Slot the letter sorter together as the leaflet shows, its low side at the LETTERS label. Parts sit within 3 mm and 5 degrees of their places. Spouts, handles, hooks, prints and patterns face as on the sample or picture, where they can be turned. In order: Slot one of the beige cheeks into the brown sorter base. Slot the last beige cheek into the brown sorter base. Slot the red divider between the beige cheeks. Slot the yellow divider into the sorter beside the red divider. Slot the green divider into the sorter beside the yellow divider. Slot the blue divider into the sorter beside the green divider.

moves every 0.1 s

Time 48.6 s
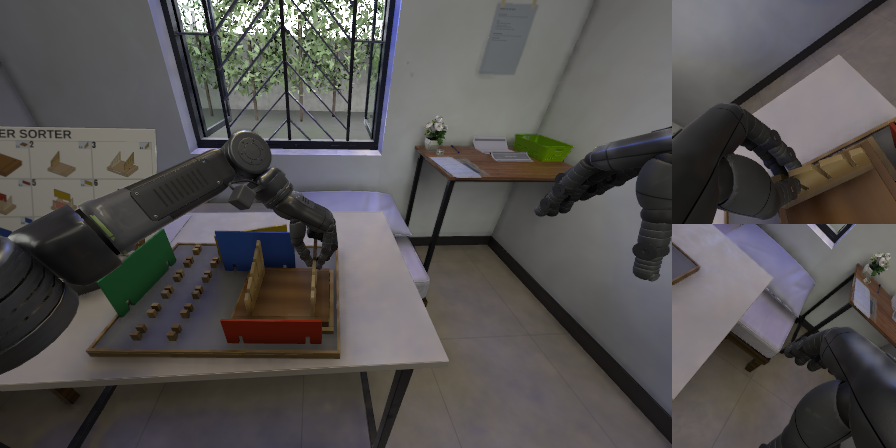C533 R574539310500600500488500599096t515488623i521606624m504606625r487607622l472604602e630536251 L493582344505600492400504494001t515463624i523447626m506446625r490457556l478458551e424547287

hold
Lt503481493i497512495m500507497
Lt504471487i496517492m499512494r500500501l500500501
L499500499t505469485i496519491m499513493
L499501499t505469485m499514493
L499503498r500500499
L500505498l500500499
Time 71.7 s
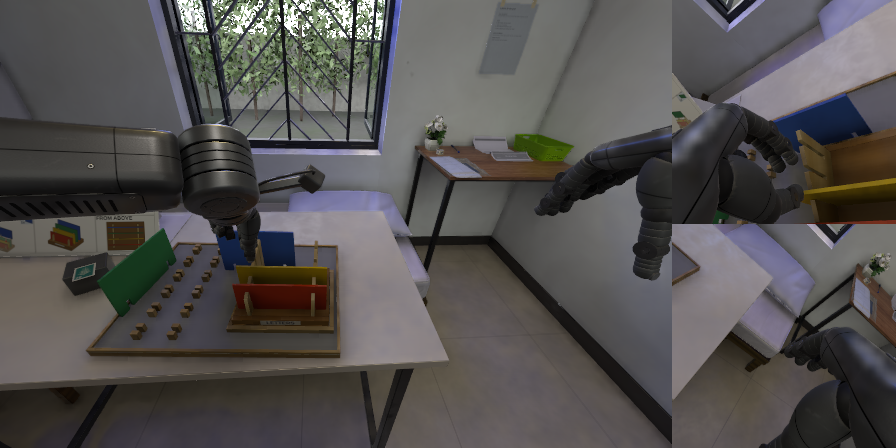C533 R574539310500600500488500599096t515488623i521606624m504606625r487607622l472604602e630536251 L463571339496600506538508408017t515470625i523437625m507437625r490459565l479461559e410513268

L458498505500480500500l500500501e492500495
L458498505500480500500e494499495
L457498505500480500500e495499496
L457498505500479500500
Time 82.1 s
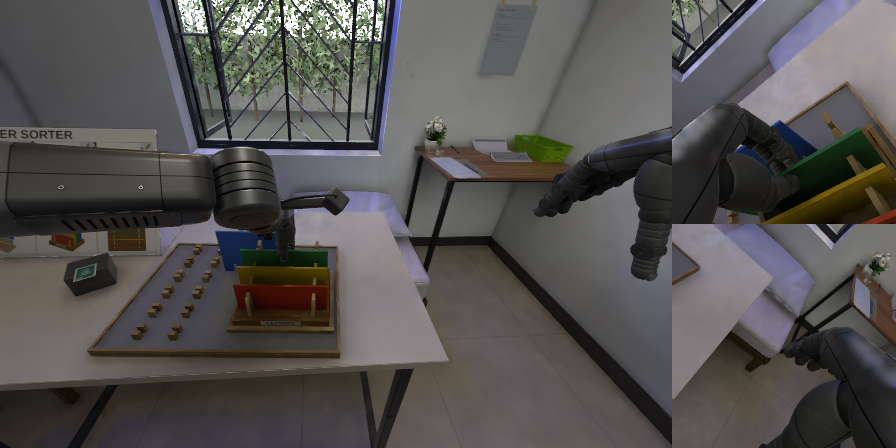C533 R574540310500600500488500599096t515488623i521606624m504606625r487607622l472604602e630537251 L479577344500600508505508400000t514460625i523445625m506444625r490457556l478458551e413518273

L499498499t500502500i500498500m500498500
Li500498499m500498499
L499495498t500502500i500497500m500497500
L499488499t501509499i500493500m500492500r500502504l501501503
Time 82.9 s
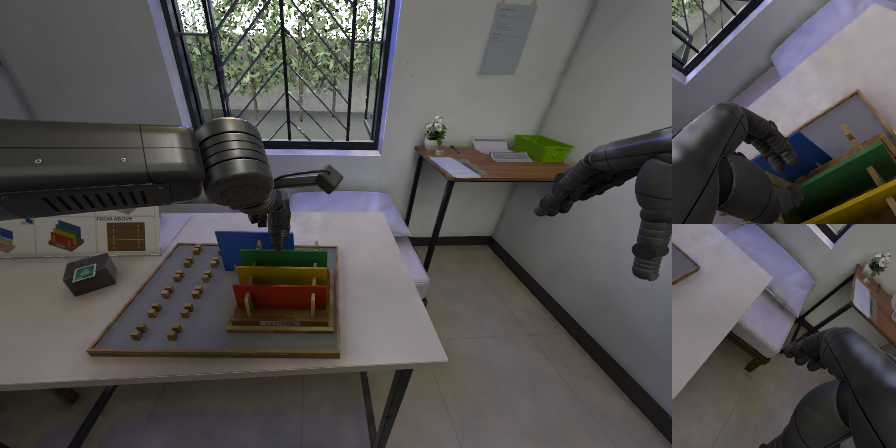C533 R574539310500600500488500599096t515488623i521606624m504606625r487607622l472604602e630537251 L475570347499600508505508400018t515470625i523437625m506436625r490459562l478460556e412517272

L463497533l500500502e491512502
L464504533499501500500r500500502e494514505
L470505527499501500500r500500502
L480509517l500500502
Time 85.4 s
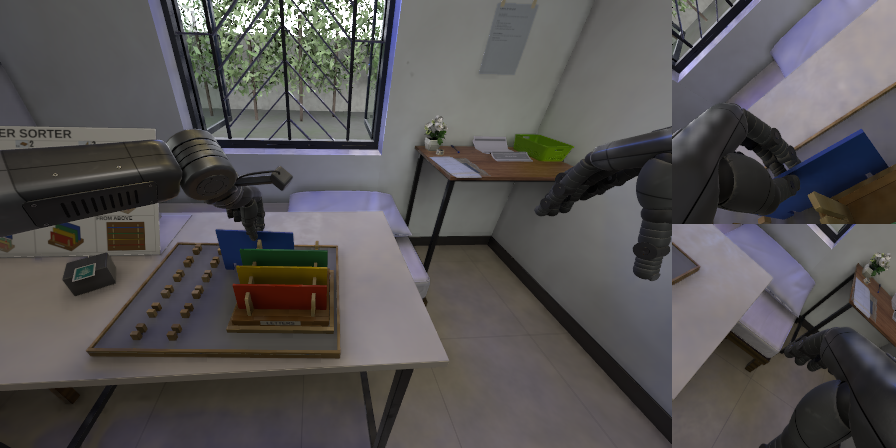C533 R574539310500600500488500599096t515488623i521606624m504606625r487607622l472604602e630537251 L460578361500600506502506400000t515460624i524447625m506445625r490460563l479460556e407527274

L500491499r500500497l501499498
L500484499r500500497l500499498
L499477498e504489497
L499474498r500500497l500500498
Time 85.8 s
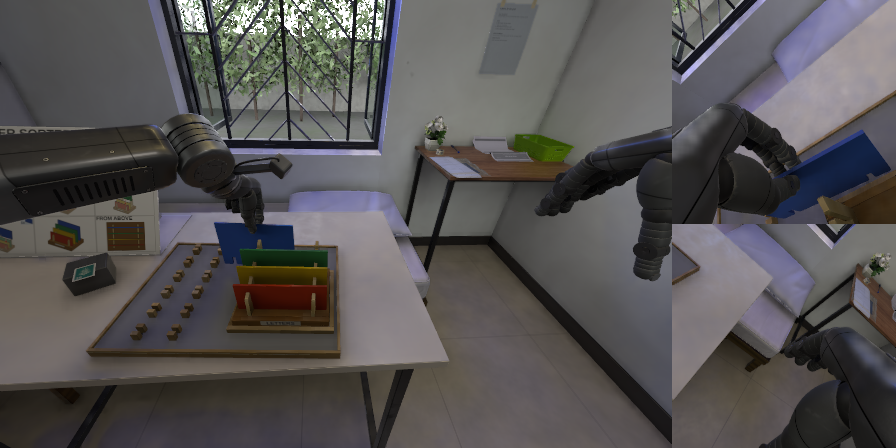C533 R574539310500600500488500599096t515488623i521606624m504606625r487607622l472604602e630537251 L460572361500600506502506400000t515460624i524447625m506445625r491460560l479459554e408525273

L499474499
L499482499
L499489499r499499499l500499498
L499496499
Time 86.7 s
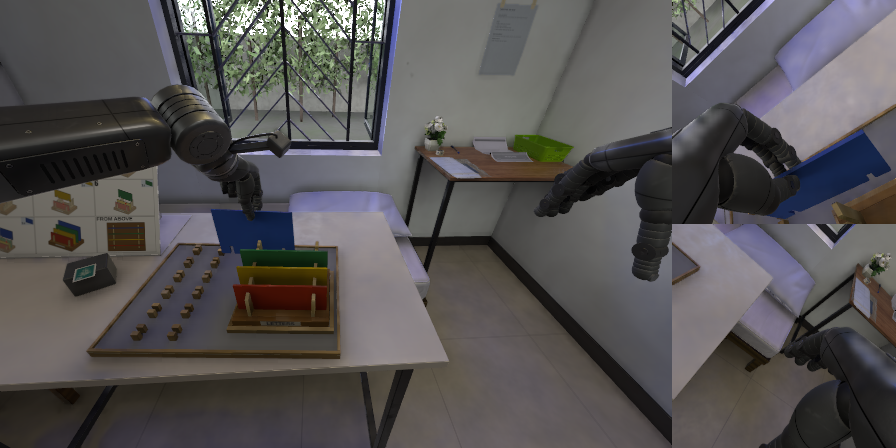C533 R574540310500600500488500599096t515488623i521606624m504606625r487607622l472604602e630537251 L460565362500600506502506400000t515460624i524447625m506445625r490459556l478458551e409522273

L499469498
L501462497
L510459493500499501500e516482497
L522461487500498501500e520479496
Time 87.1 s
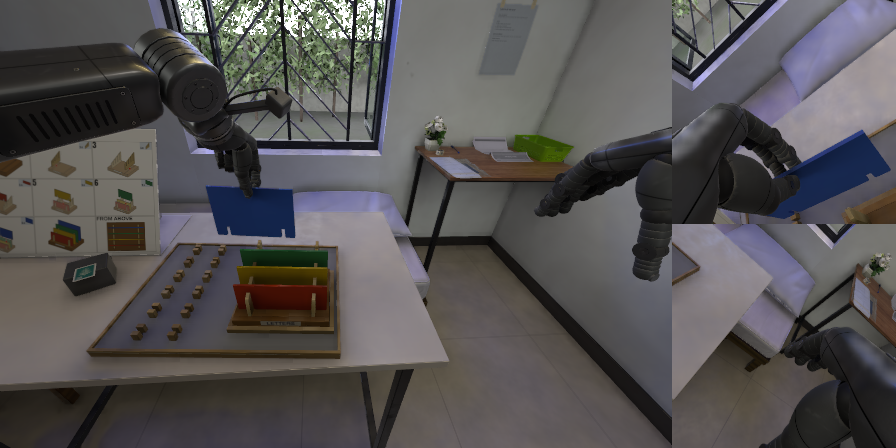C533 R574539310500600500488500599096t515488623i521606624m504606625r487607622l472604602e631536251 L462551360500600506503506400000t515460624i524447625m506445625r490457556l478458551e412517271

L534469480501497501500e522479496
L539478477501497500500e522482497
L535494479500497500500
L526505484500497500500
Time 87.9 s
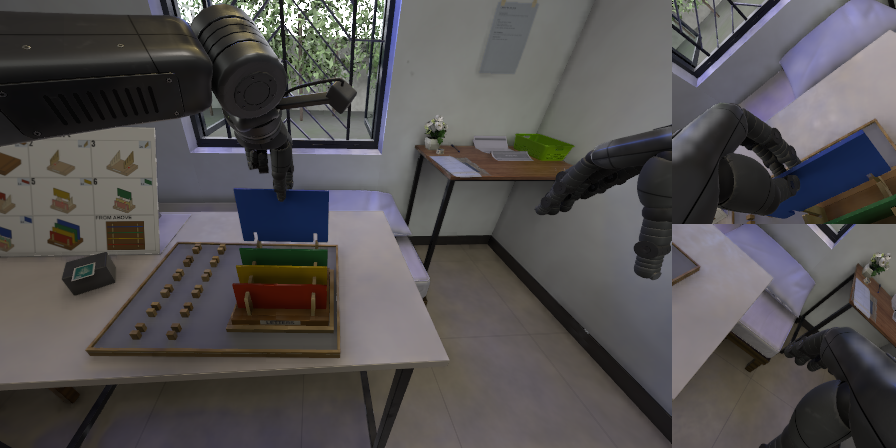C533 R574539310500600500488500599096t515488623i521606624m504606625r487607622l472604602e630536251 L478549351499600507508507401000t515460624i524447625m506445625r490457556l478458551e421510271

hold
L500498499
hold
L499501499
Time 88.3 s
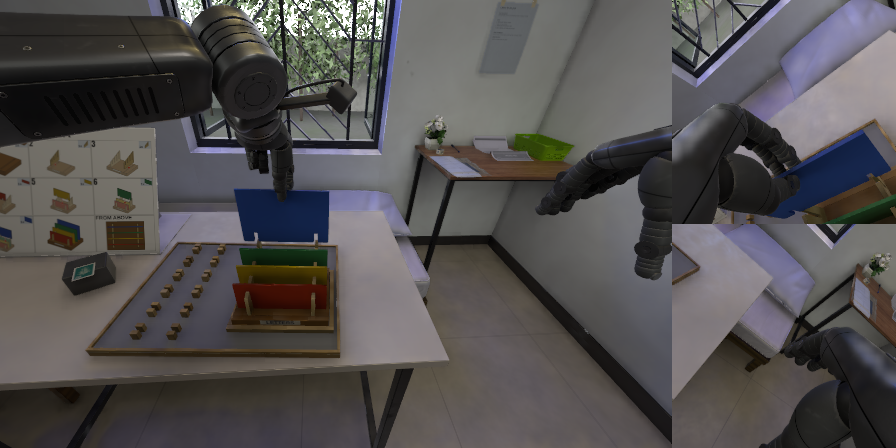C533 R574539310500600500488500599096t515488623i521606624m504606625r487607622l472604602e630536251 L479549351499600507508507401000t515460624i524447625m506445625r490457556l478458551e421510271

L499504499i497510496m500508496
L499507499
L500509499
L499510499
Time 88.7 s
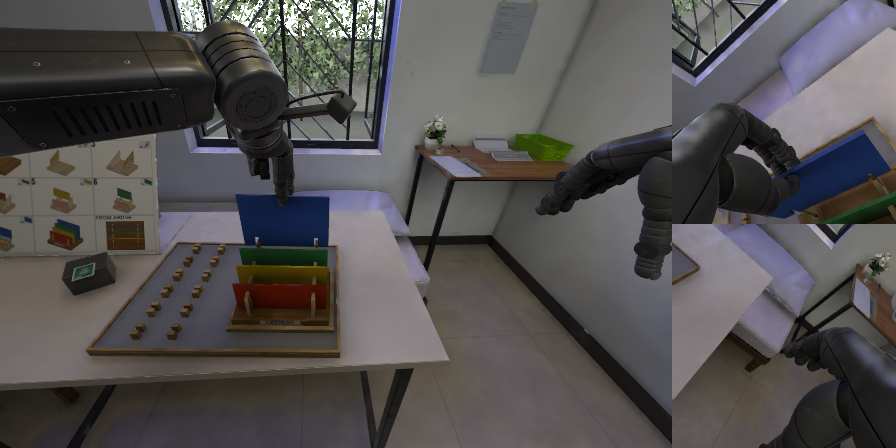C533 R574539310500600500488500599096t515488623i521606624m504606625r487607622l472604602e630536251 L479552351499600507508507401000t515460624i524447625m507445625r490457556l478458551e420511271

L499511499
L499510499e500501501
hold
hold
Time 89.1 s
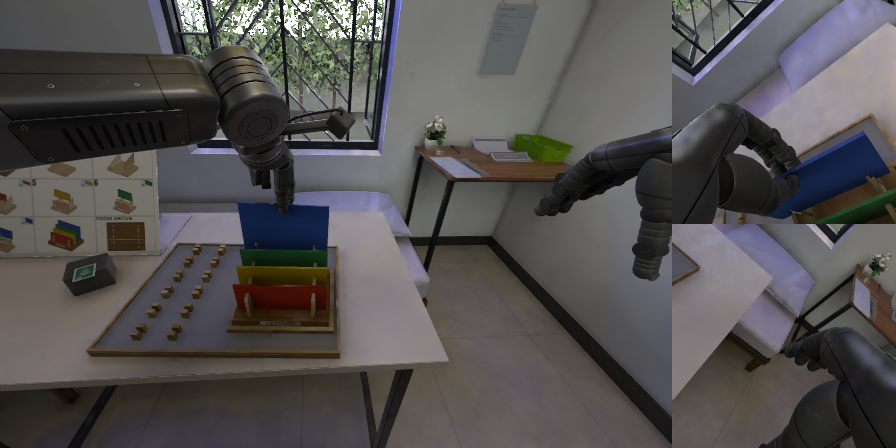C533 R574539310500600500488500599096t515488623i521606624m504606625r487607622l472604602e630536251 L479556351499600507508507401000t515460624i524447625m507445625r490457556l478458551e420512272

L499499498
hold
L499500499
L499504499
L499509499
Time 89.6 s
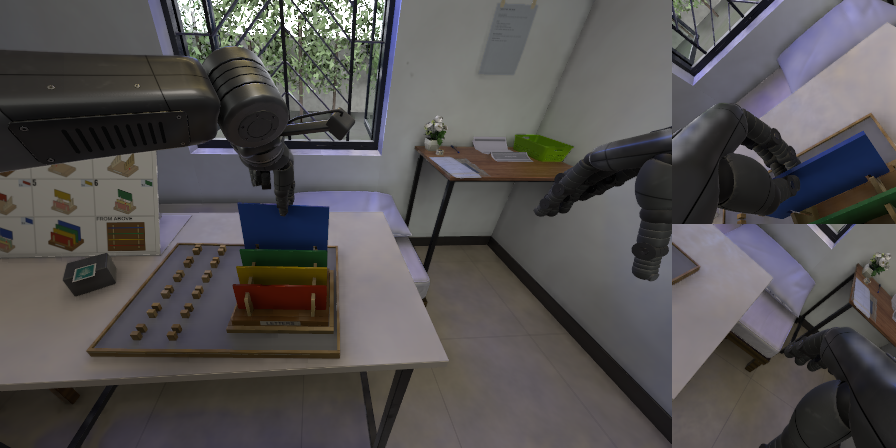C533 R574539310500600500488500599096t515488623i521606624m504606625r487607622l472604602e630537251 L479557351499600507508507401000t515460624i524447625m507445625r490457556l478458551e420512272

L498512499500500499500
L499513499
L499513499
L499513499500500499500
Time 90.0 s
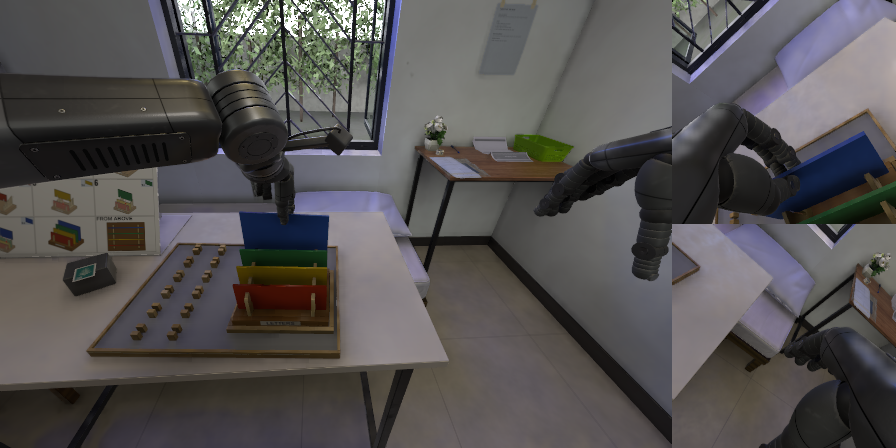C533 R574539310500600500488500599096t515488623i521606624m504606625r487607622l472604602e630537251 L479562351500600507508507401000t515460624i524447625m507445625r490457556l478458551e419514273

L499513499
L499513499
L499512499500500499500
L498512499
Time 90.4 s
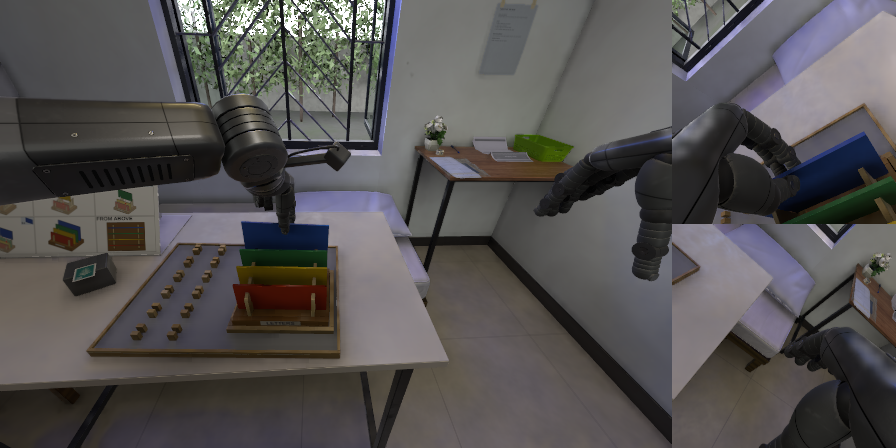C533 R574539310500600500488500599096t515488623i521606624m504606625r487607622l472604602e630537251 L479567351501600507508507401000t515460624i524447625m507445625r490457556l478458551e417516274

L498513498
L499513498e499503501
L499511499e502502502
L500508499500500499500
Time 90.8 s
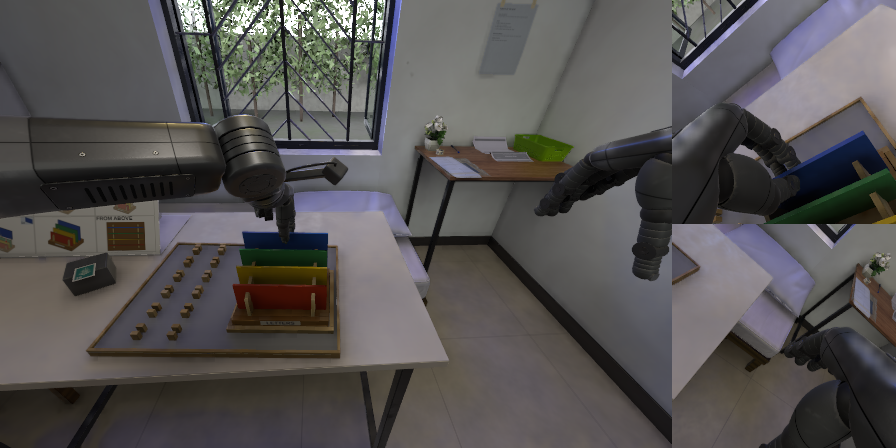C533 R574539310500600500488500599096t515488623i521606624m504606625r487607622l472604602e630537251 L478572351501600507508506401000t515460624i524447625m507445625r490457556l478458551e417518274

L500504499
hold
hold
hold
Lt501491497i499505498m500504498
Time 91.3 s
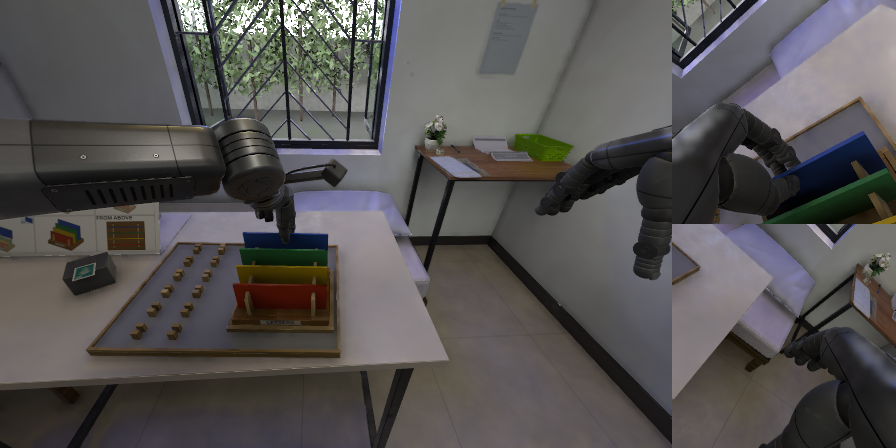C533 R574539310500600500488500599096t515488623i521606624m504606625r487607622l472604602e630536251 L478572351502600507508507401000t515460624i524447625m507446624r490457556l478458551e417518274

L499501499t500499500i500499500m500501500
L499499498t500501500m500499500
Lt500502500i500498500m500498500
L499498499t500502500i500498500m500498500
L499496499t500502500i500497500m500497500
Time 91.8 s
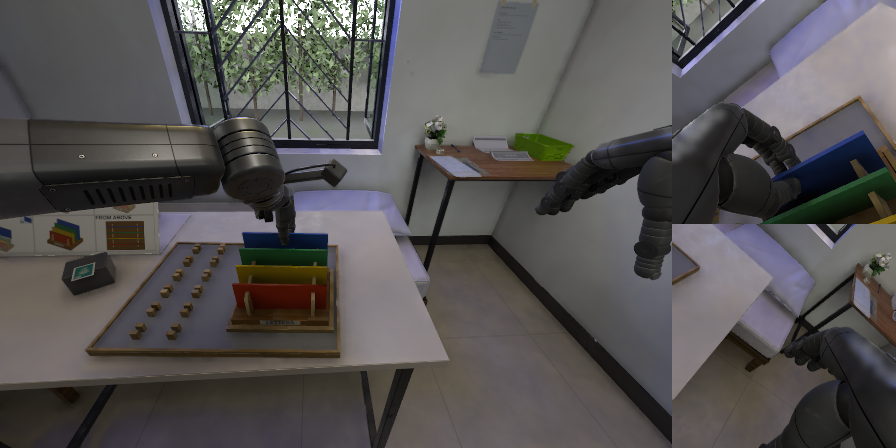C533 R574539310500600500488500599096t515488623i521606624m504606625r487607622l472604602e630536251 L478572351502600506508506401004t514463624i524444625m507443625r490457556l478458551e417518274

L499490498t500507500i500492500m500493500r500502504l500501503
L497483496t501506500m500494500r500501504
L491477490r500502507l500502506
L485474483
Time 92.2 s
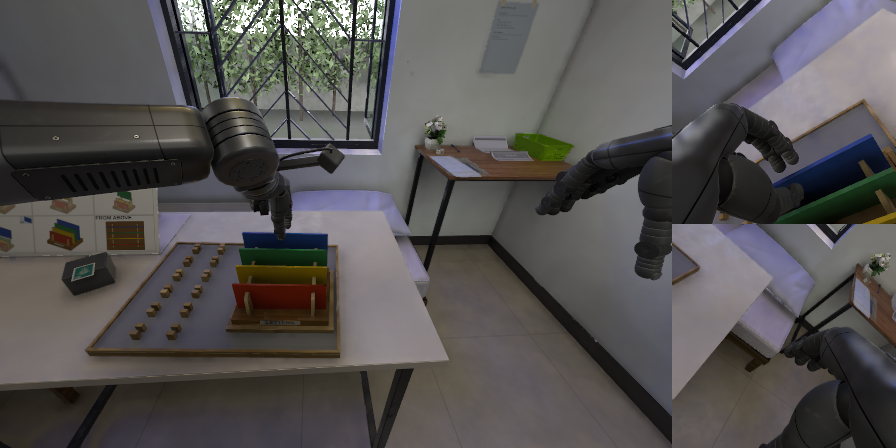C533 R574539310500600500488500599096t515488623i521606624m504606625r487607622l472604602e630536251 L477566349502600506508506401017t515469624i524437625m507437625r490459562l478460556e415516272

L478471475r500500503l500500503e479486479
L473470470r500500502l501500502e475485474
L471470468r500500502
L471471468
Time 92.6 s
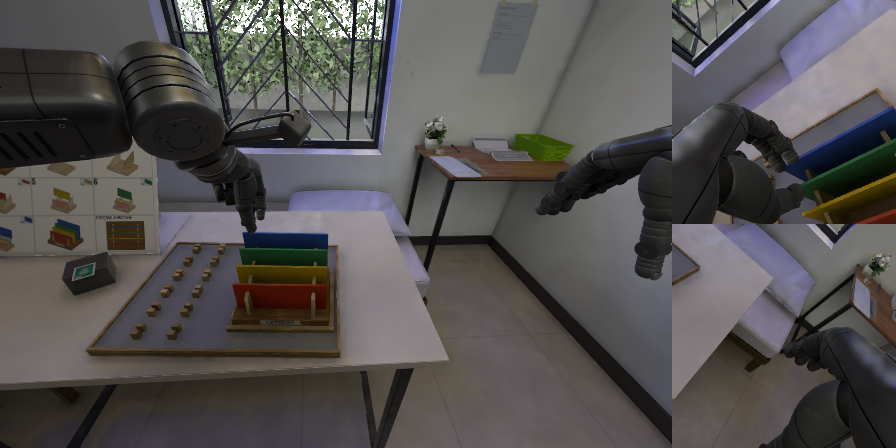C533 R574539310500600500488500599096t515488623i521606624m504606625r487607622l472604602e630536251 L467555338502600507508507401017t515469624i524437625m507437625r490459565l479461558e406511263

L474473471r500500502l500500501
L477476474
L482482480
L487487485
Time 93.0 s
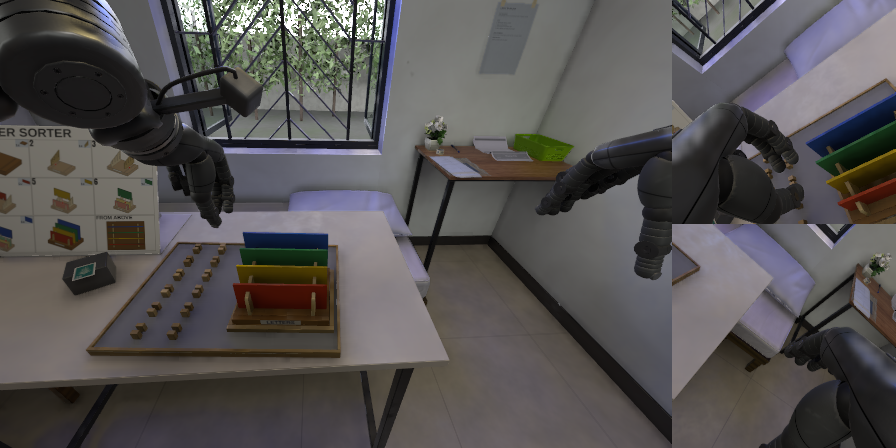C533 R574539310500600500488500599096t515488623i521606624m504606625r487607622l472604602e630536251 L459547329502600507508507401017t515469624i524437625m507437625r490459566l479461559e397509254

L493492492
L497496496
hold
hold
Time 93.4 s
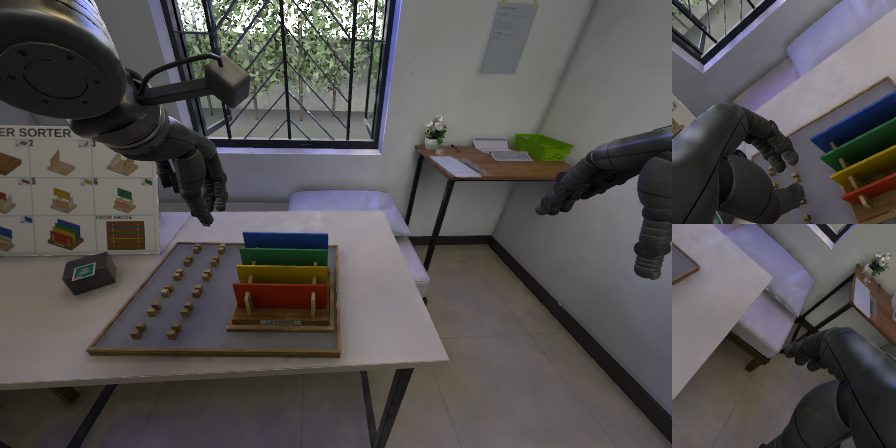C533 R574539310500600500488500599096t515488623i521606624m504606625r487607622l472604602e630536251 L458546328502600507508506401017t515469624i524437625m507437625r490459566l479461559e396509252

hold
hold
hold
hold
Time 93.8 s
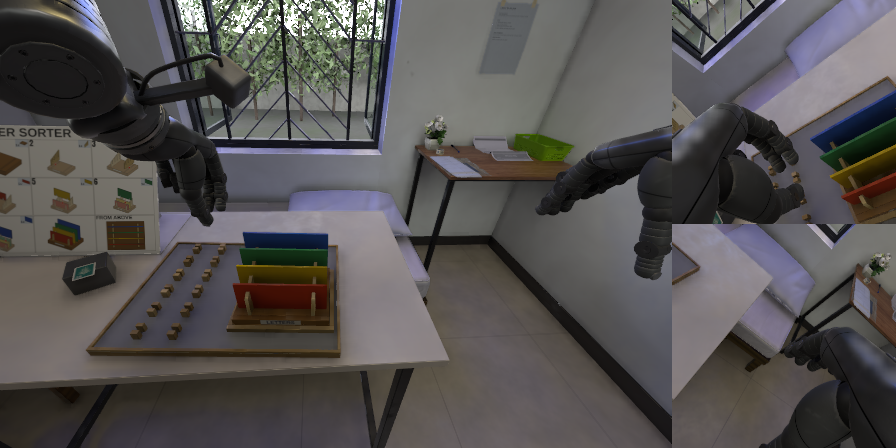C533 R574539310500600500488500599096t515488623i521606624m504606625r487607622l472604602e630536251 L458546328502600506508506401017t515469624i524437625m507437625r490459566l479461559e396509252

hold
hold
hold
hold
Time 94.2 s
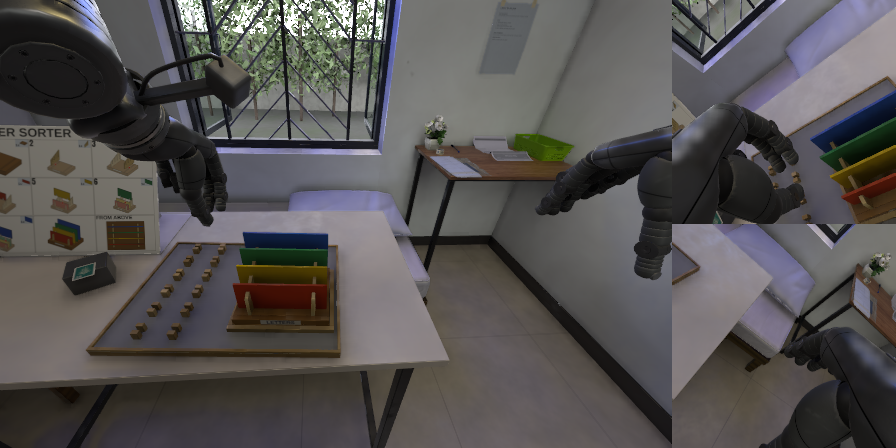C533 R574539310500600500488500599096t515488623i521606624m504606625r487607622l472604602e630536251 L458546328502600506508506401017t515469624i524437625m507437625r490459566l479461559e396509252

done
